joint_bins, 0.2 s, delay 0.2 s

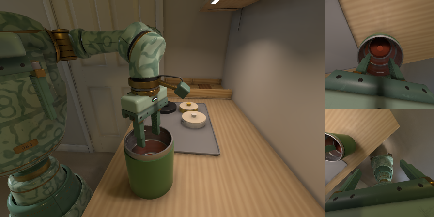R joints 123 19 -99 98 -99 105 -137, 436 -44 277, 0 0 -100, 0 -100 0, 110. L joints 101 36 -95 93 126 -105 90, 519 175 160, 1 0 -100, 0 -100 0, 50. Torso joints 332. Camera 724 -60 392, -51 74 -45, 83 56 -2

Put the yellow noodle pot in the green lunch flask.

128 129 128 128 128 128 128 255 135 150 128 137 136 119 120 116 128
